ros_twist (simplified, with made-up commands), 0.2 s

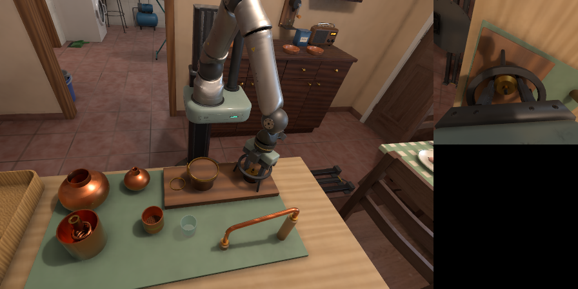R 506 82 856, 6 -12 -99, 87 50 0, 48. Camera 960 -204 1429, -72 22 -66, 20 97 11

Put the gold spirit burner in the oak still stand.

twist: {linear: {x: 0.000, y: 0.000, z: -0.007}, angular: {x: 0.00, y: 0.00, z: 0.00}}
gripper: {position: 0.058}
